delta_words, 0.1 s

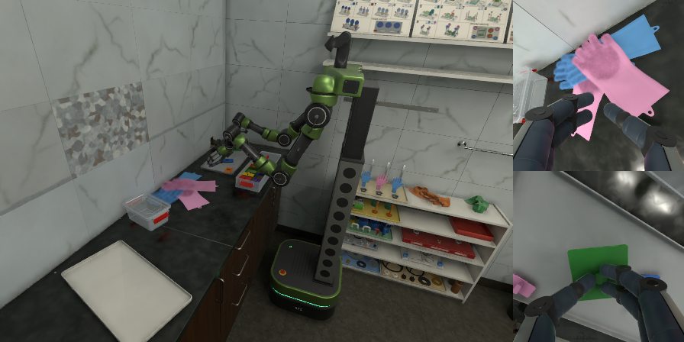R -107 784 1877, 0 100 -2, 28 -2 -96, 4, tips 0 -12 145, 12 10 147, -12 9 146. L -214 699 1390, -67 74 -8, 50 52 69, 12, tips 0 15 145, 12 -14 147, -12 -14 146. Base. Camera 866, 3 46 89, 100 -6 0

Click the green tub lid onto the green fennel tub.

R right 21 up 29 near 53 ccw 9 close 4t500511495i500490496m500492497 L right 0t500500500i500500500m500500500 B500500500
